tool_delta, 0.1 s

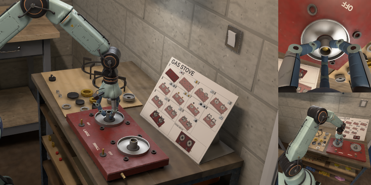R -63 906 1553, 1 100 0, -41 1 91, 25, tips 0 -19 146, 18 11 146, -19 11 146. Base. Camera 988, 3 46 89, 100 -7 0

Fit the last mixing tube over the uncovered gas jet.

R500500502500500500485t500506497i492496496m510495496 B500500500
